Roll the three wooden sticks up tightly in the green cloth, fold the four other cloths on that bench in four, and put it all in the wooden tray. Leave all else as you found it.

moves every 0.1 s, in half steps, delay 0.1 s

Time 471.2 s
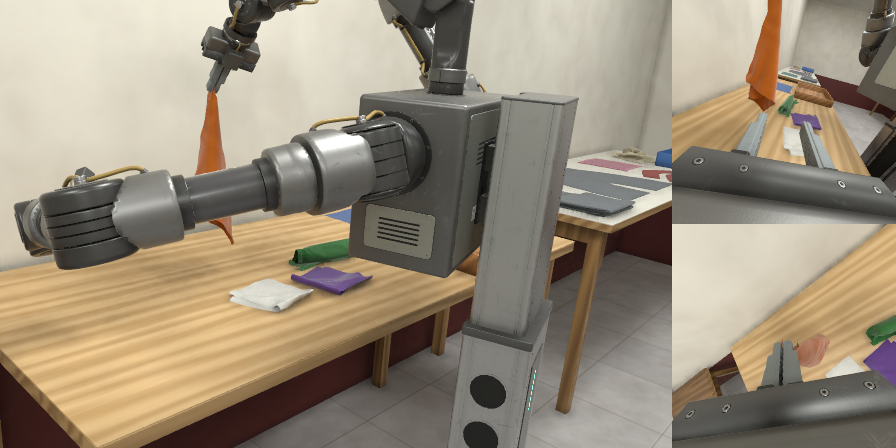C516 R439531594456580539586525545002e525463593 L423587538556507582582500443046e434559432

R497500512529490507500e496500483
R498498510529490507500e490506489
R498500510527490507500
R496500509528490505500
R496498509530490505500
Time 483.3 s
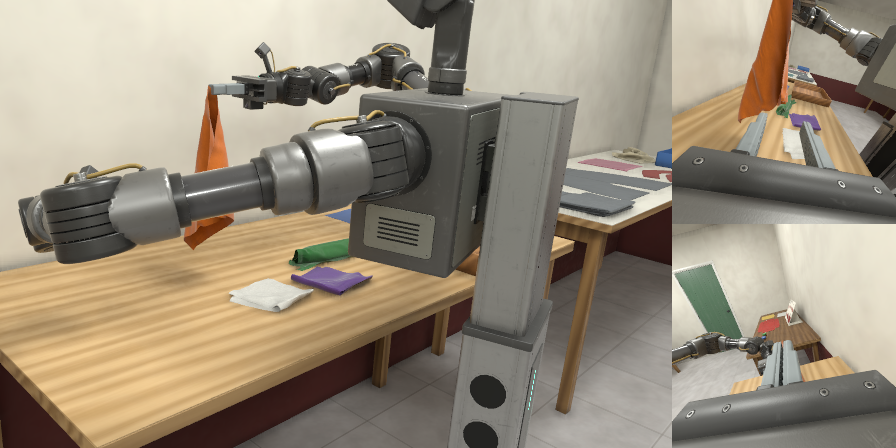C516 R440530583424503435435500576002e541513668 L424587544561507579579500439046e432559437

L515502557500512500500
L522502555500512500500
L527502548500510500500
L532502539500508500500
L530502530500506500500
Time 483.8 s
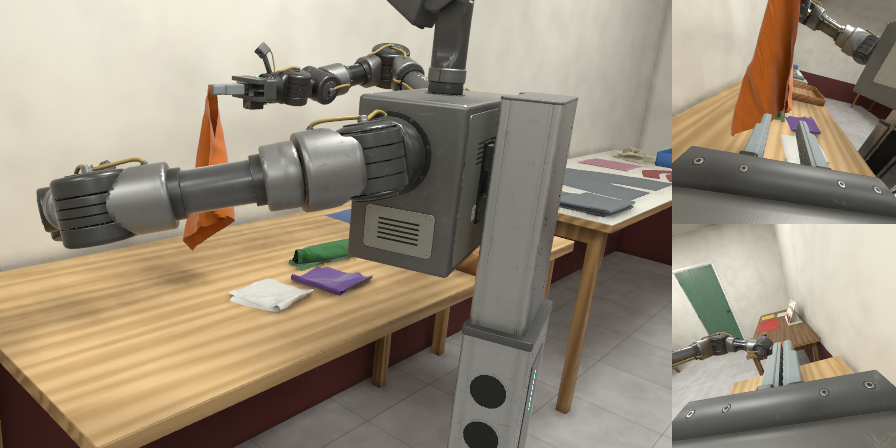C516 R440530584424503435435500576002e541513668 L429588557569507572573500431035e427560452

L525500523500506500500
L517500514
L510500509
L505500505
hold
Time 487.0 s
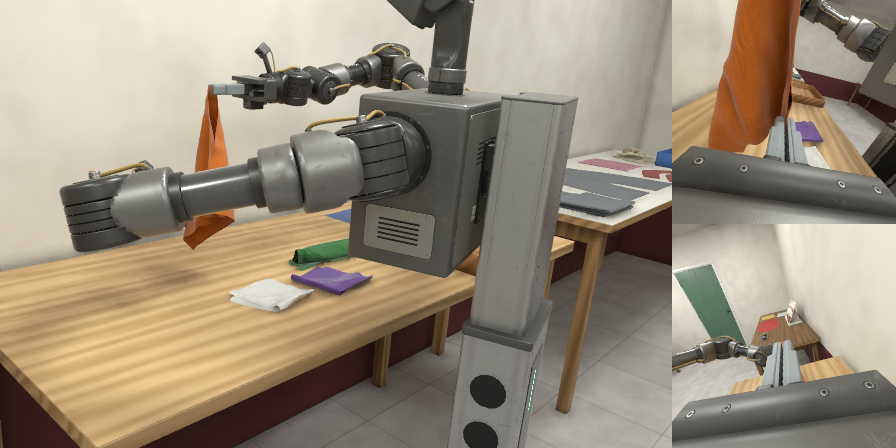C516 R440530583424503435435500576002e541513668 L443590569571507570570500429002e427564460

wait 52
L500498500500500500515
hold
hold
hold
hold
hold
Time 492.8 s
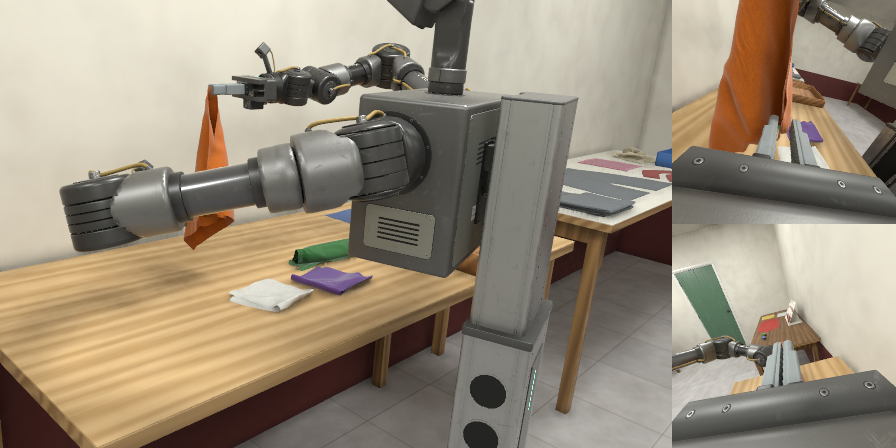C516 R440530583424503435435500576002e541513668 L443589569571507570570500429017e427564460

hold
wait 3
L500500498
L499498498
L499498498
L499496498
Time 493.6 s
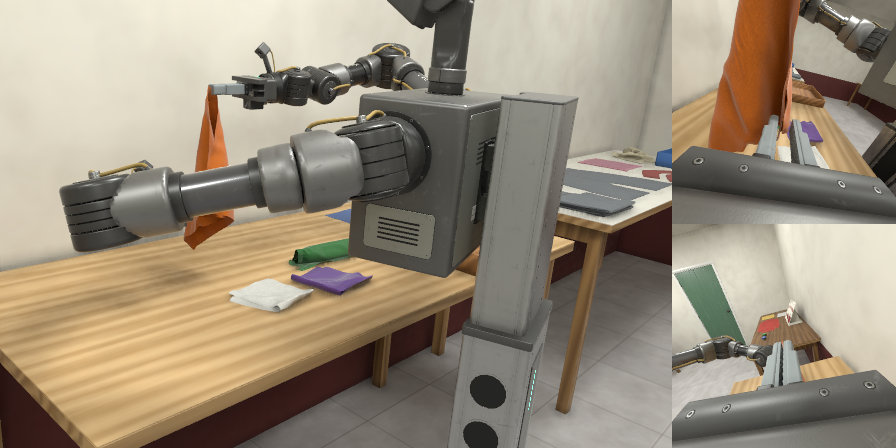C516 R440530583424503435435500576002e541513668 L443589569571507570570500429017e427564460

L499498498
L499498498
hold
hold
L500498500
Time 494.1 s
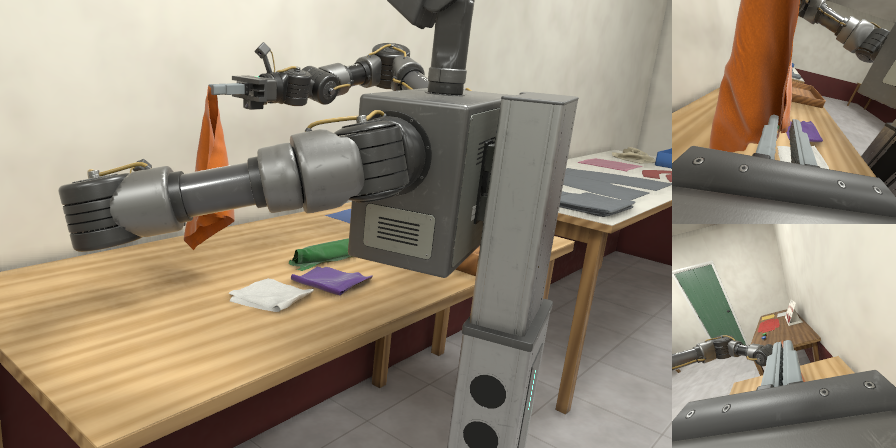C516 R440530583424503435435500576002e541513668 L442589569571507570570500429017e427563460

hold
hold
hold
L500500500500500500492
hold
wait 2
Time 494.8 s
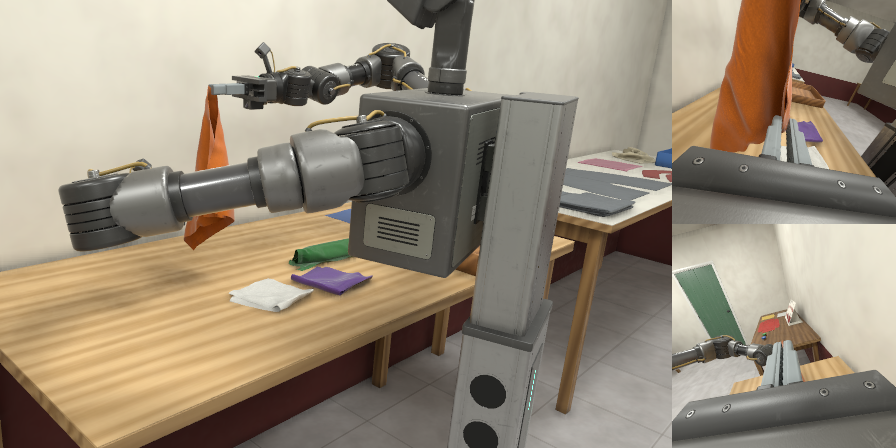C516 R440530583424503435435500576002e541513668 L442589569571507570570500429009e427563460

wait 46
L500500500500500500495
hold
hold
hold
hold
hold
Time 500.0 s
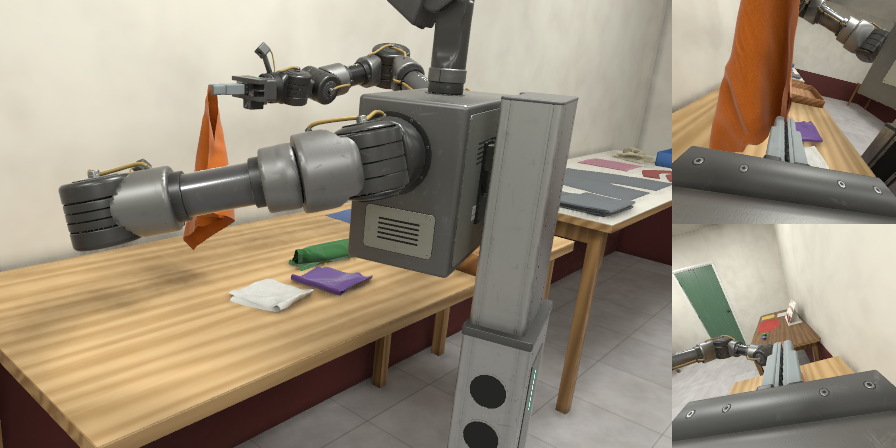C516 R440530583424503435435500576002e541513668 L442589569571507570570500429002e427563460

hold
hold
hold
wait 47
L499498498
L497498495500500502500
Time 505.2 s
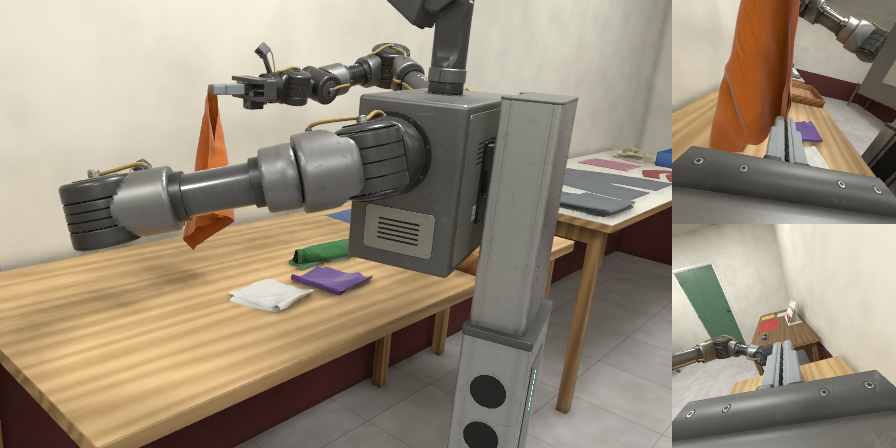C516 R440530583424503435435500576002e541513668 L442589569571507570570500429002e427563460

L492494490497498503500
L487492486495498505500
L482492481492498506500
L480492481492498508500
L480490481492498508500
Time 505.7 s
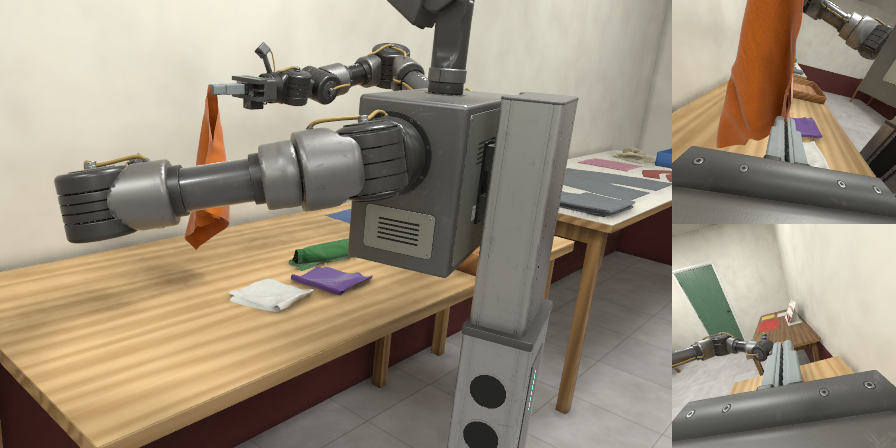C516 R440530583424503435435500576002e541513668 L439587565570513571571500430002e427560458

L483490484494498507500
L485492484495498505500
L489494487495498505500e498476489
L492496492e497480495
L495498497
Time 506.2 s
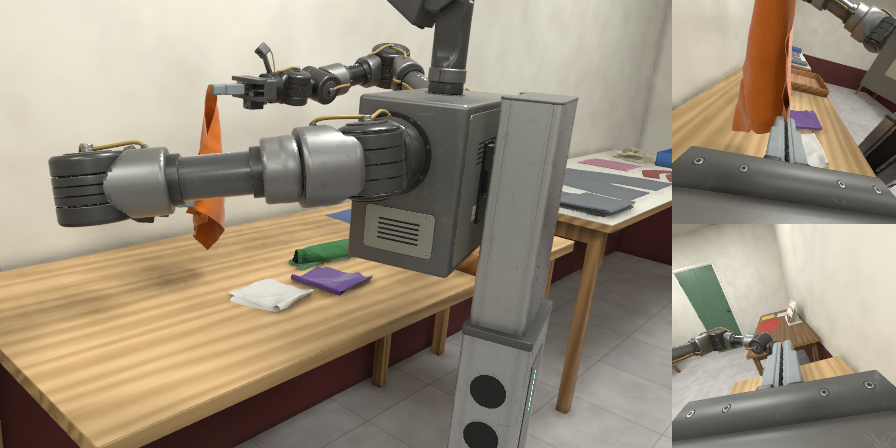C516 R440530583424503435435500576002e541513668 L435585561567520571573500431002e426554454

hold
hold
hold
hold
hold
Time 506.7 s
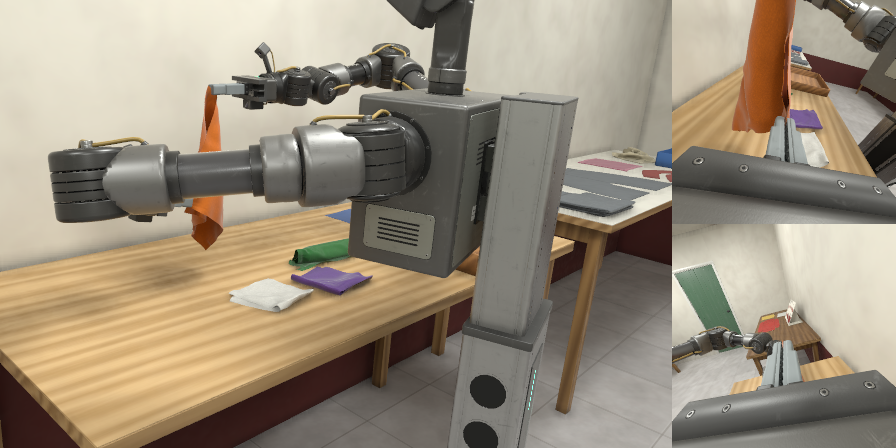C516 R440530583424503435435500576002e541513668 L434585561567520571573500431002e426552454

hold
L504500501498500501500
L505502503497498503500
L510504509495496505500
L514506512492496506500
L517508516492496508500
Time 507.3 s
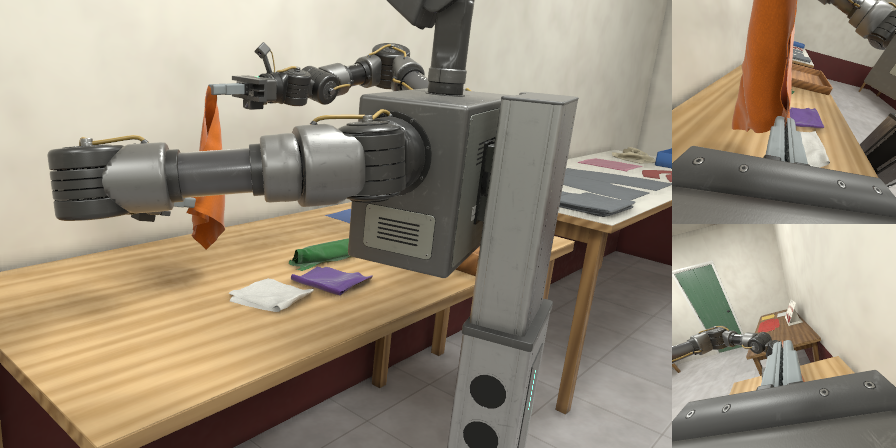C516 R440530583424503435435500576002e541513668 L436586562566524572574500432002e426552454

L520510519492496508500
L520510519490494508500
L517508516490494508500
L513506514492496508500
L510504511494498507500
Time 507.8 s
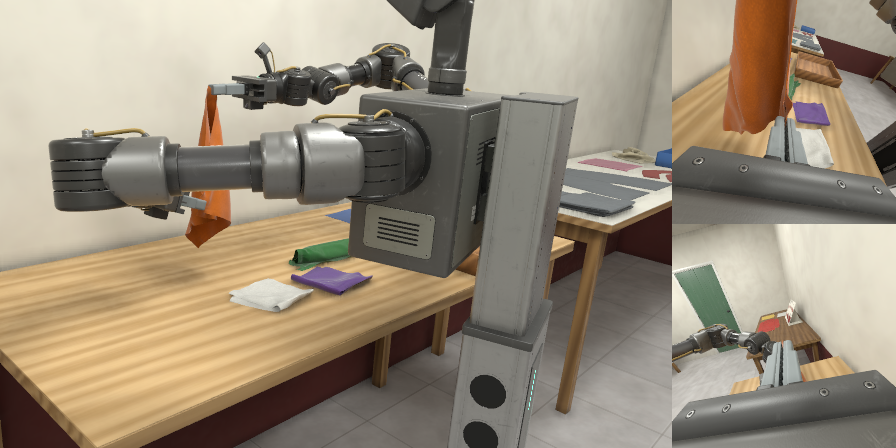C516 R440530583424503435435500576002e541513668 L440588567561534572576500436002e425549456

L509504506497498503500
L505502503498498501516
hold
hold
hold
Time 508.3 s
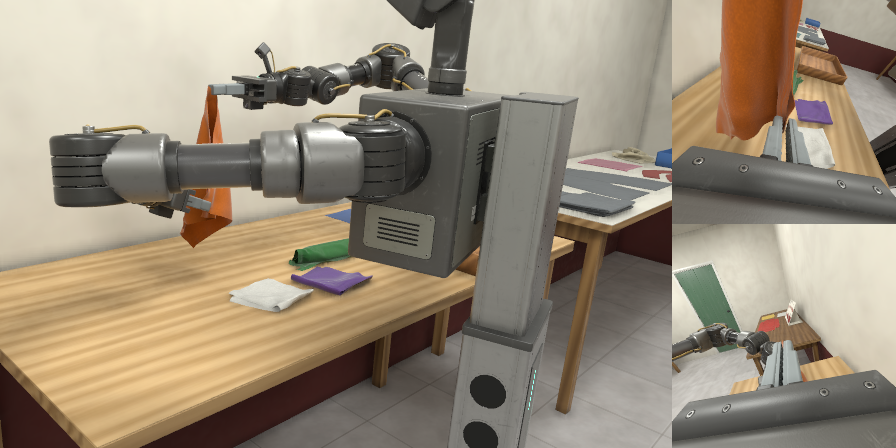C516 R440530583424503435435500576002e541513668 L442589568559537572577500437014e425548457

hold
hold
hold
hold
hold
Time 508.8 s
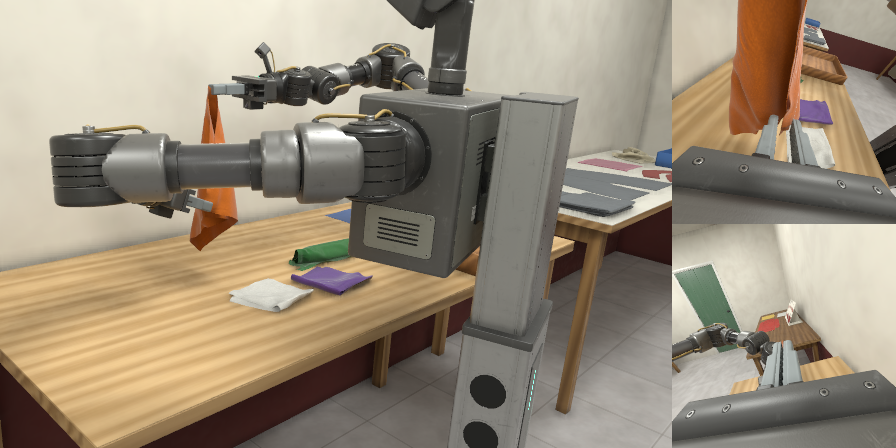C516 R440530583424503435435500576002e541513668 L442589568559537572577500437018e425548457

hold
hold
hold
hold
hold
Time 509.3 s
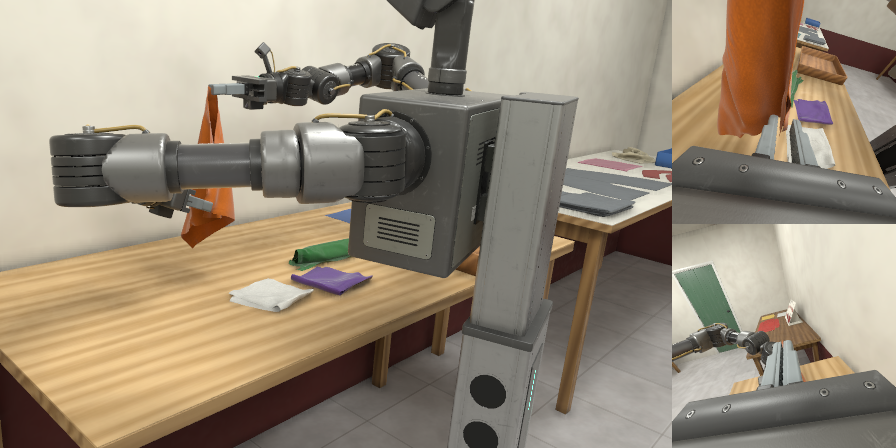C516 R440530583424503435435500576002e541513668 L442589568559537572577500437018e425548457

hold
hold
hold
hold
hold
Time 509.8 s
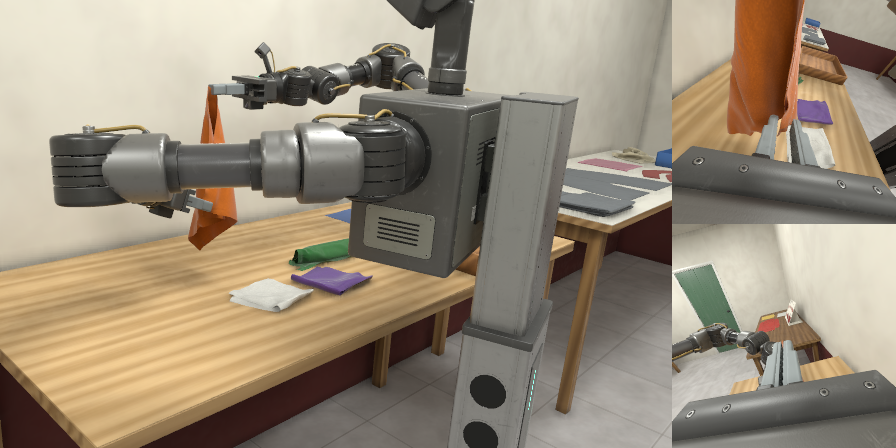C516 R440530583424503435435500576002e541513668 L442589568559537572577500437018e425548457

hold
hold
hold
hold
hold
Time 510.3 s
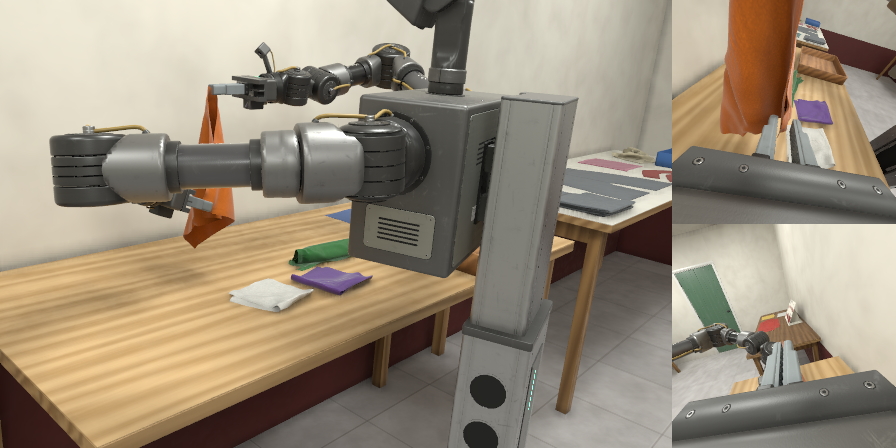C516 R440530583424503435435500576002e541513668 L442589568559537572577500437018e425548457

hold
hold
hold
hold
hold
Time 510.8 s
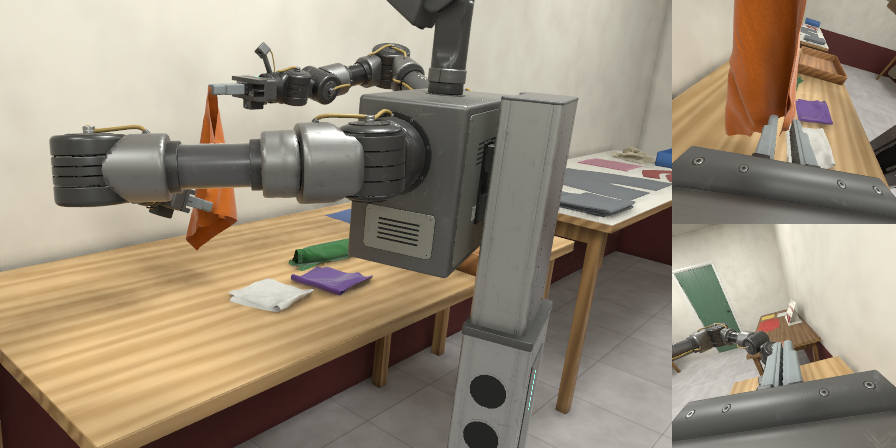C516 R440530583424503435435500576002e541513668 L442589568559537572577500437018e425548457

hold
hold
hold
hold
hold
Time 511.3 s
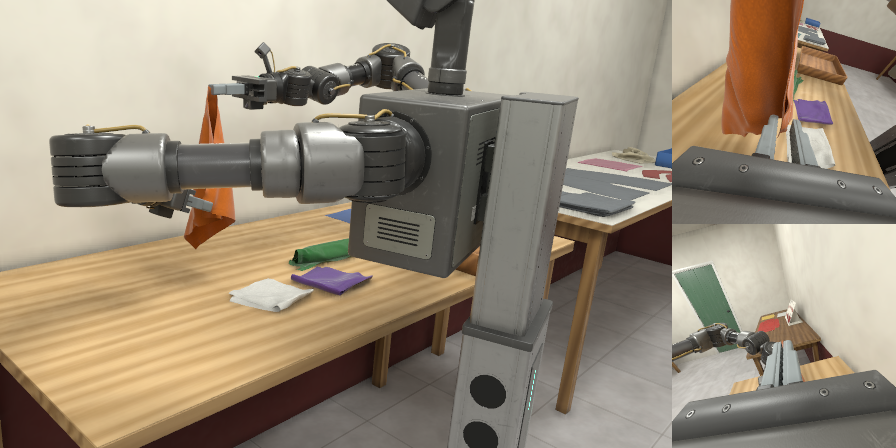C516 R440530583424503435435500576002e541513668 L442589568559537572577500437018e425548457

hold
hold
hold
hold
hold
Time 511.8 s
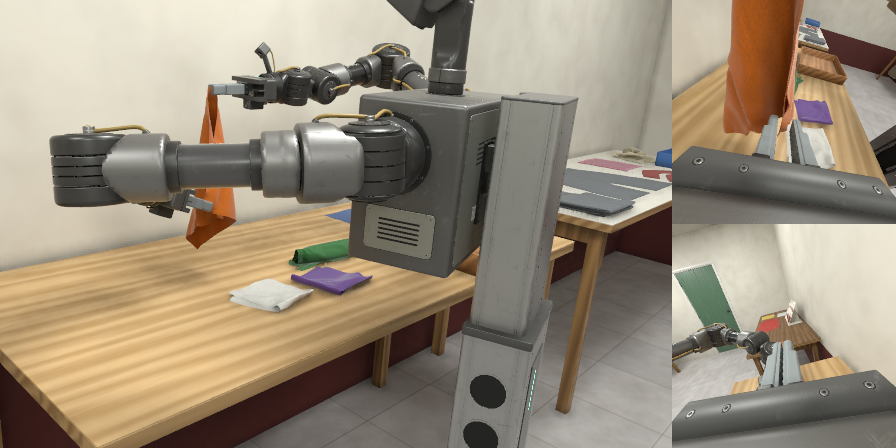C516 R440530583424503435435500576002e541513668 L442589568559537572577500437018e425548457

hold
hold
hold
hold
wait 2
L500502500500500500497
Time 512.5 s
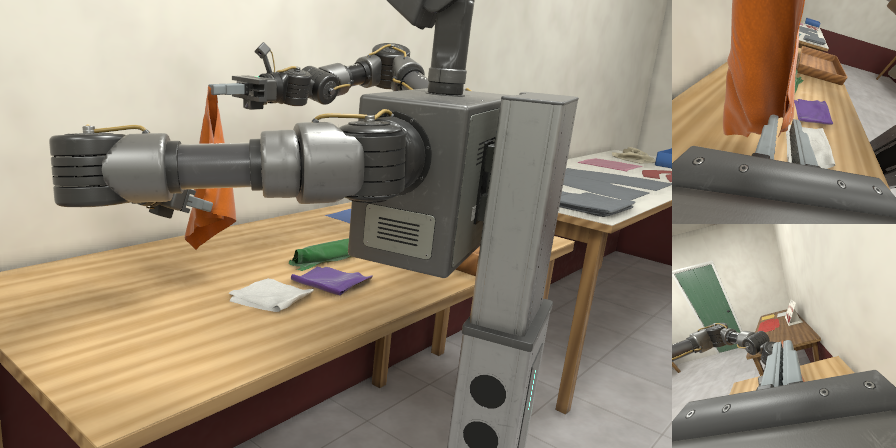C516 R440530583424503435435500576002e541513668 L442589568559537572577500437018e425548457

hold
L500502500
hold
L500502500500500500493
hold
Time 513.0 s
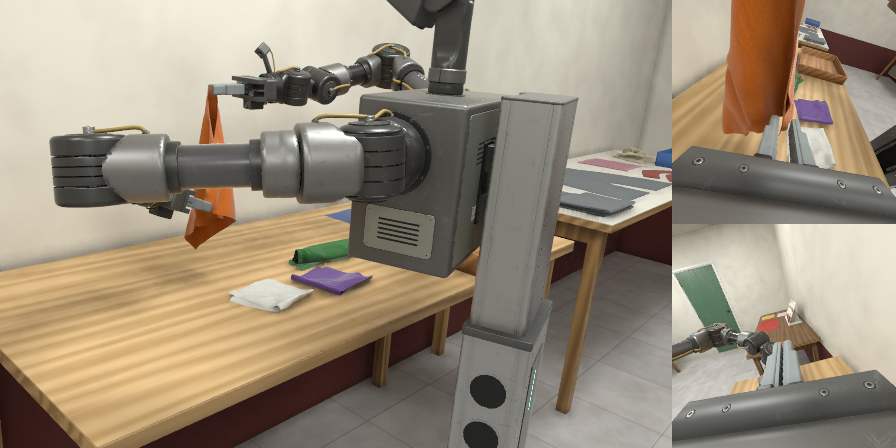C516 R440530583424503435435500576002e541513668 L442589568559537572577500437009e425548457

hold
L500500500500500500495
hold
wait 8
L500498500500500500522
hold
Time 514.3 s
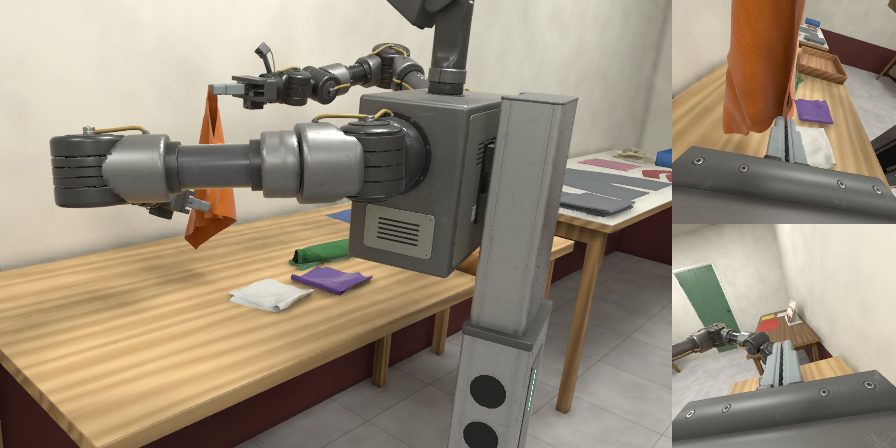C516 R440530583424503435435500576002e541513668 L441589568559537572577500437002e425548457

hold
hold
hold
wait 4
L500502500
L499504498
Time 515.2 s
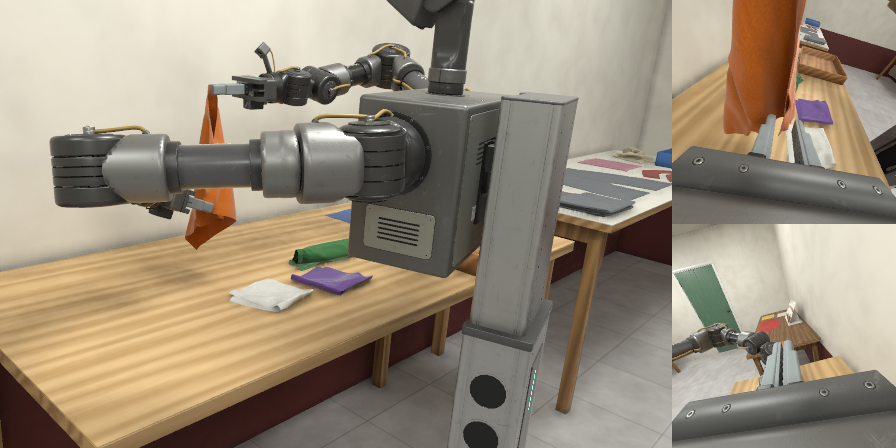C516 R440530583424503435435500576002e541513668 L441589568559537572577500437024e425548457

L499510498
L497512497
L497516497
L497516497
L500516500
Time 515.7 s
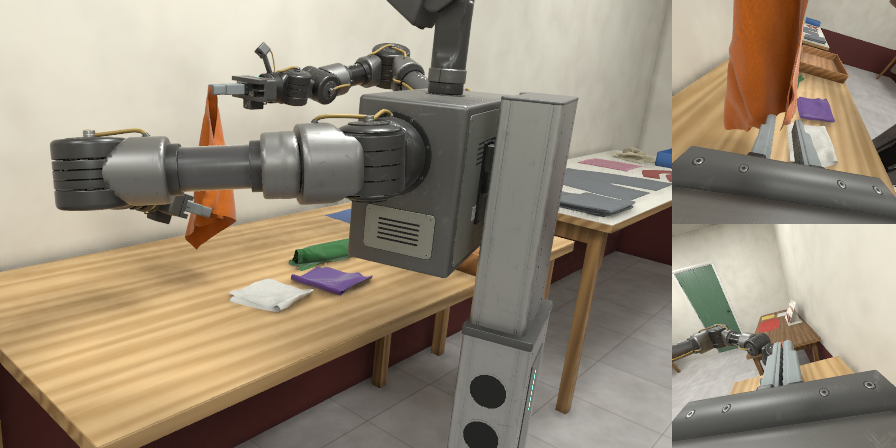C516 R440530583424503435435500576002e541513668 L441592568559537572577500437024e425549457

L503514505
L504512507
L504508507
hold
L502502500
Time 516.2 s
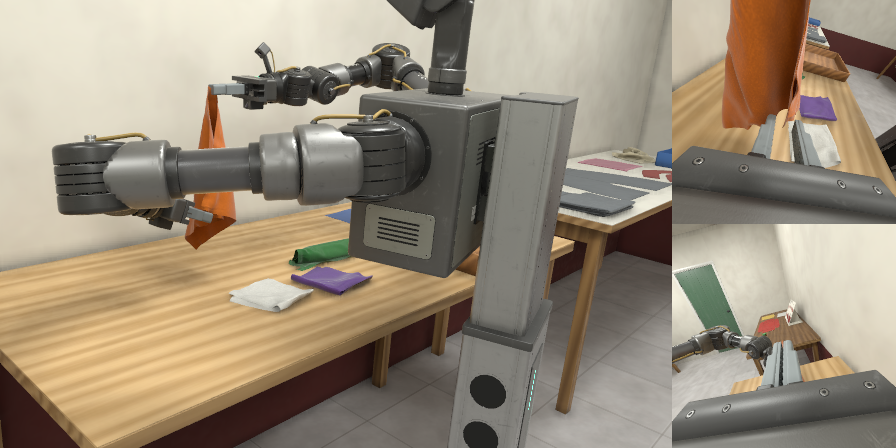C516 R440530584424503435435500576002e541513668 L441595569559537572577500436024e425551458

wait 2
L500500500
L501500502
hold
L503502505
L503504505
L504504507
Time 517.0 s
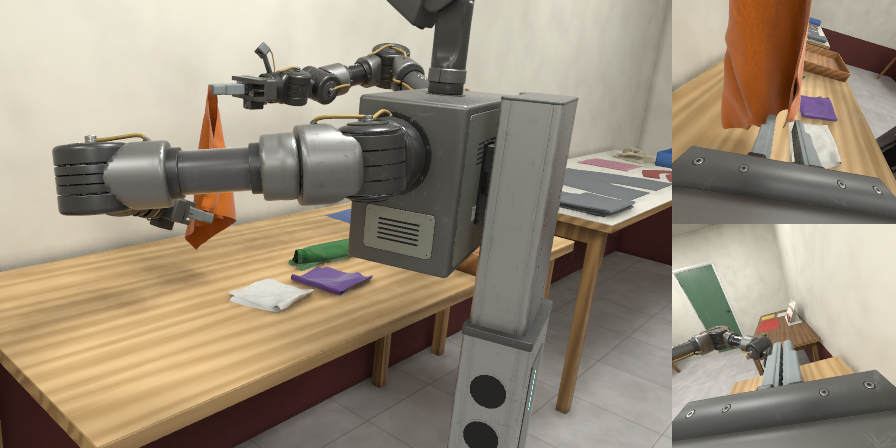C516 R440530583424503435435500576002e541513668 L442595569559537572577500437024e425552459

hold
L503500503
hold
L502500500500500500497
L500500500500500500497
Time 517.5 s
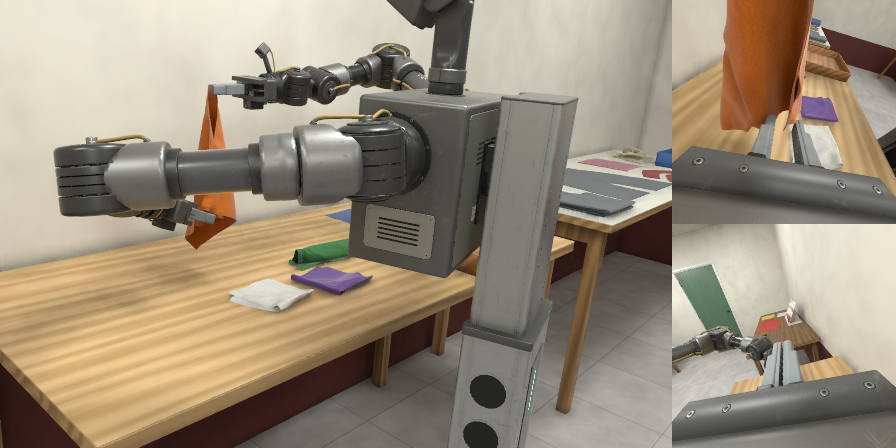C516 R440530583424503435435500576002e541513668 L442596570559537572577500437024e425552460

hold
L500500500500500500489
hold
hold
L502500500500500500489
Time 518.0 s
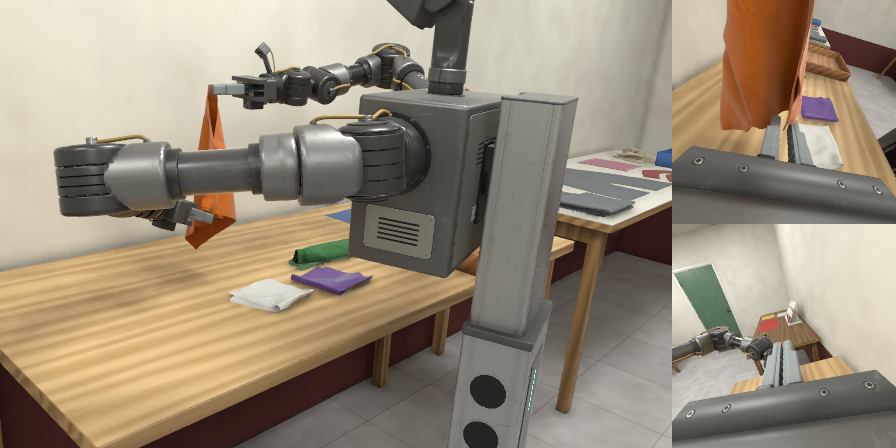C516 R440530583424503435435500576002e541513668 L442596570559537572577500437011e425552460

hold
hold
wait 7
R502502500502500500500 L499496498500500502500
R503504503502498499500 L496494491497500503500
R505508503503494497500 L494488482493498504500
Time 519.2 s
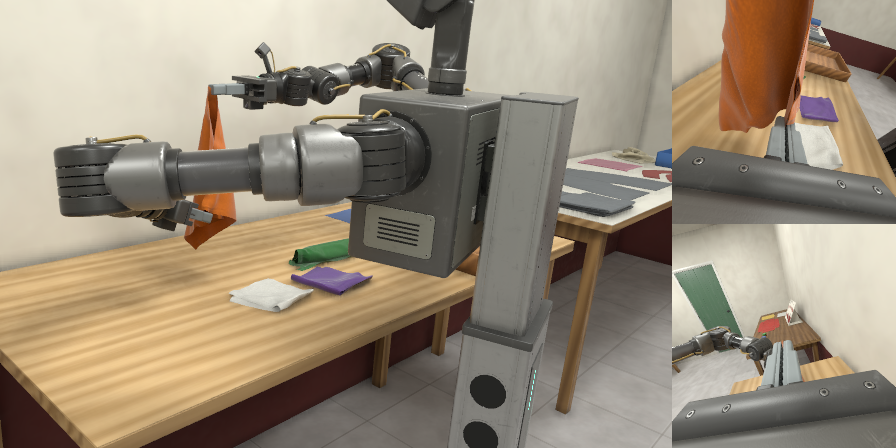C516 R440530583424503435435500576002e541513668 L442596570559538572577500437002e425552460

R509510506505492495500 L492484475490498506500
R511514507506490493500 L489478469489498510500
R511514507508490494500 L488476466487496511500
R511516507508490494500 L486474464485496511500e502446476
R513516507508488494500 L485474461485496511500
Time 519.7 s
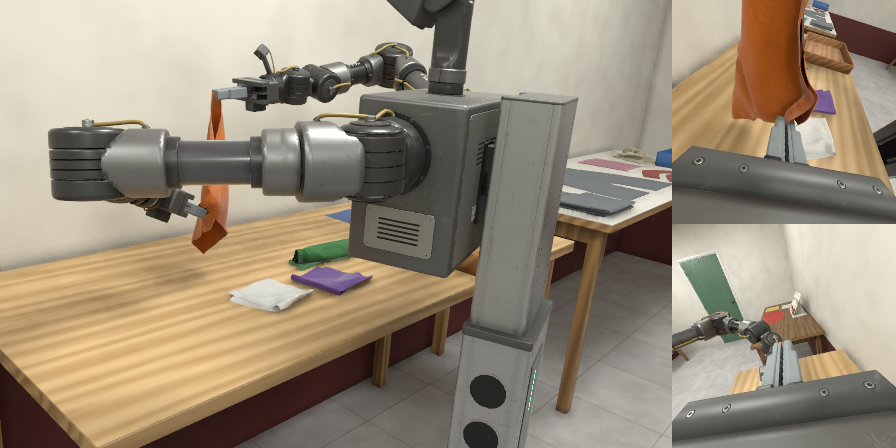C516 R442533585429510430430500571002e543513668 L440592564554547570579500438002e425545454

R512516509508488494500 L487474462487498509500
R510518509508488494500 L487474462487498509500
R510518509508488494500 L486474464485496511500
R511518507508488494500 L485472461485496511500
R512518509508490494500 L486472464485496511500
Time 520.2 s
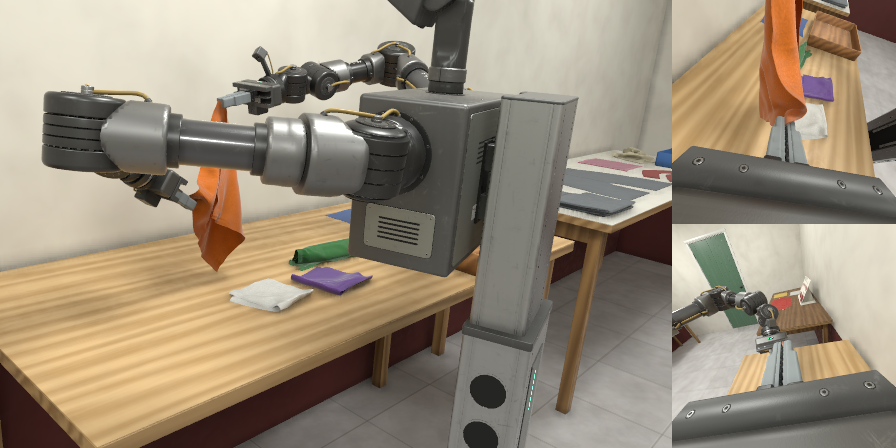C516 R445537587437518424423499564002e545512669 L436585554547560565581500441002e427533448

R513518507508490494500 L488470464483496510500
R513518507508488494500 L490470467481494512500
R511518507510488494500 L489466469480494514500
R510520509510490494500 L493462471478492513500
R511518507510490494500 L494460474478492513500
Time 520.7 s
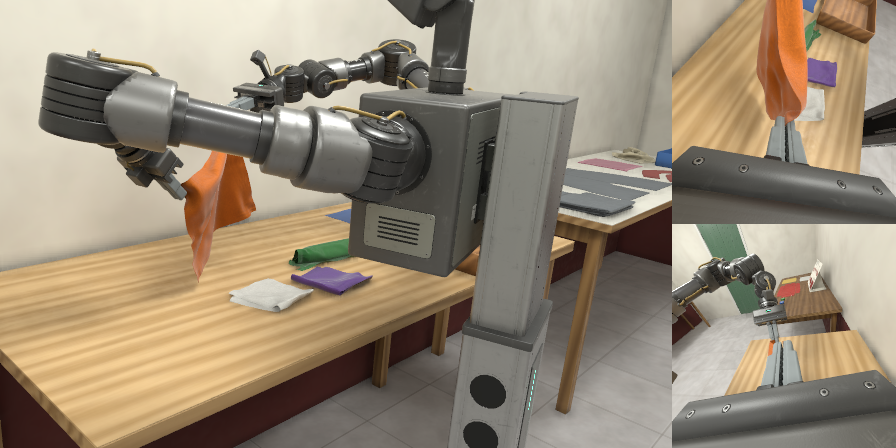C516 R448542589446527420417499556002e545511668 L433578546538573557584500445002e429522445

R513518507510488494500 L495460478476490513500
R513518507510488494500 L495460480476490513500e516436518
R511520507508490494500 L496460481476490513500
R510520509510490494500 L497460479474490512500
R511520507510490494500 L497458479474490512500
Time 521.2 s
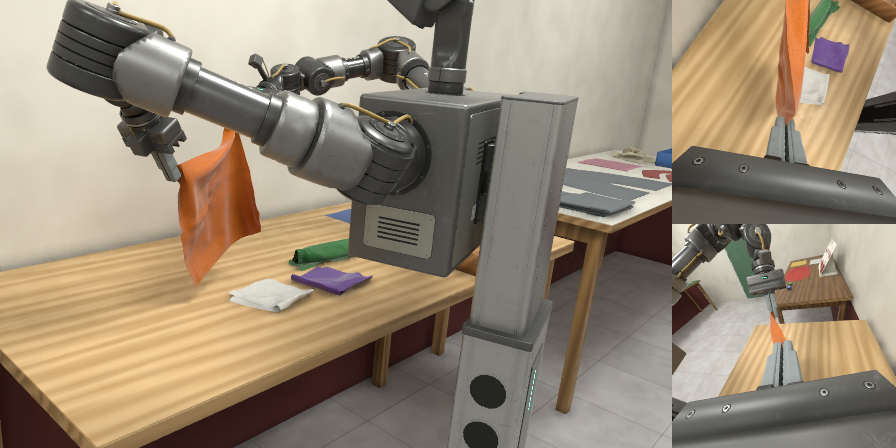C516 R451547591455536418412499548002e544509668 L432568540525587544588499452002e433507448

R511518507509490496500 L495458480476490513500
R511516507509490496500e494486490 L496462481479490511500
R511516507509490496500e494484490 L496466483479492511500
R507514504507492496500 L497470485481492510500e524452527
R505512503505494497500 L498476489486494507500e523454522
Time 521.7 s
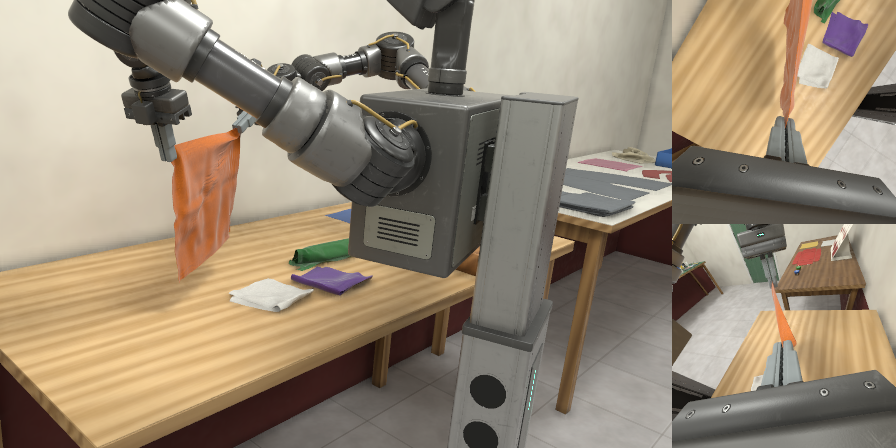C516 R454552593465545418408499539002e543506665 L431557534511596525592500461002e439491456

R503508503503496497500 L498486493491496504500e521466513
R503504503502498499500 L497492495493498502500e515476508
L499496496
hold
hold
